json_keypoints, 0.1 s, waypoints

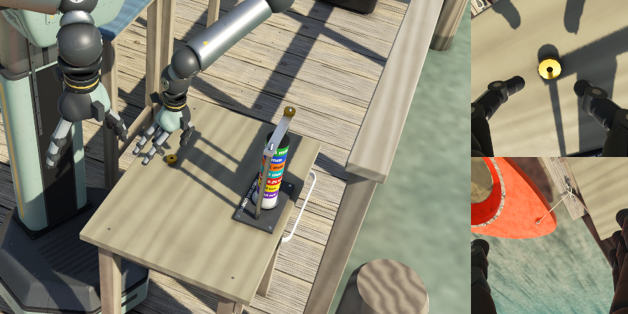R 497 -245 433, 0 0 -100, 0 100 0, 126, tips 0 -75 145, 23 74 147, 0 74 147, -23 74 147. L 313 146 62, 1 0 -100, 10 100 0, 52, tips 0 35 145, 23 -102 129, 0 -34 146, -23 -102 129. Base. Camera 1297 -751 1334, -46 55 -70, 69 72 11
{"right": {"points": [496.8, -244.6, 552.5, 496.6, -317.7, 432.5, 496.7, -171.6, 432.5], "thumb": [0.0, -75.3, 145.1], "index": [23.0, 73.6, 146.7], "middle": [0.0, 73.6, 146.7], "ring": [-23.0, 73.6, 146.7]}, "left": {"points": [312.3, 145.3, 181.8, 316.6, 181.3, 61.9, 309.5, 110.1, 61.7], "thumb": [0.0, 35.4, 145.2], "index": [23.0, -102.1, 129.3], "middle": [0.0, -33.8, 146.4], "ring": [-23.0, -102.3, 129.1]}, "base": [0.0, 0.0, 0.000]}

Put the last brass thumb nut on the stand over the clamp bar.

{"right": {"points": [496.7, -244.1, 552.6, 496.7, -317.1, 432.6, 496.7, -171.0, 432.6]}, "left": {"points": [311.3, 146.1, 143.2, 314.4, 169.5, 23.3, 309.8, 123.5, 23.1], "thumb": [0.0, 22.8, 145.2], "index": [23.0, -101.6, 130.0], "middle": [0.0, -21.8, 146.5], "ring": [-23.0, -101.9, 129.5]}, "base": [-0.1, -0.1, 0.000]}
